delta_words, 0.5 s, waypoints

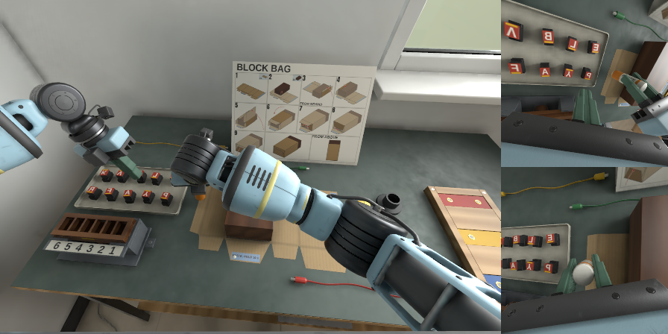R -136 480 367, -18 88 43, 98 13 15, 27. L -286 431 357, 34 94 -4, 93 -34 -10, 0. Base. Head 0 49. Camera 563, 0 75 66, 100 0 0

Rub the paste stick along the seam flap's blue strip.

R right 6 up 2 near 2 tipaway 0 close 26 L right 0
